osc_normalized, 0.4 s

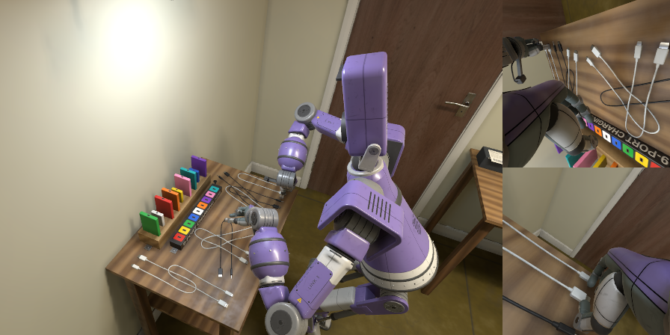R 347 -217 9, 0 -3 -100, -1 -100 3, 13, tips 18 27 106, 17 67 107, 6 43 74, -10 40 66. L 464 130 143, 88 6 -48, 21 85 48, 20, tips 15 -29 125, 24 -64 126, 6 -64 125, -10 -40 66. Base. Camera 182 803 1049, 24 -71 -66, -92 -38 8

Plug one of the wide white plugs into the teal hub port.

[0.001, 0.004, -0.067, 0.000, 0.000, 0.000, 0.72, 0.000, 0.000, 0.000, 0.000, 0.000, 0.000, 0.000, 0.000, 0.000, 0.000, 0.000, 0.000, 0.000, 0.000, 0.000, 0.000, 0.000, 0.000, 0.58, 0.000, 0.000, 0.000, 0.000, 0.000, 0.000, 0.000, 0.000, 0.000, 0.000, 0.000, 0.000, 0.000, 0.000, 0.000]
